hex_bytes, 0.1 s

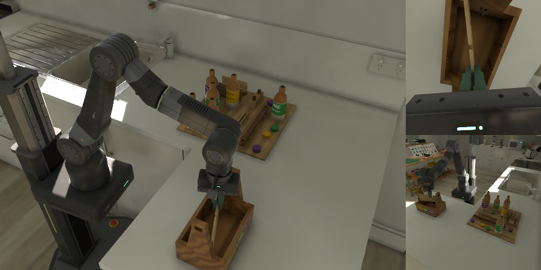R 41 869 692, 0 100 0, -99 0 15, 4. Camera 1924, 0 65 76, 100 0 0

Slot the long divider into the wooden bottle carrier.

7FF7F580D7FC7FF8F2FFF
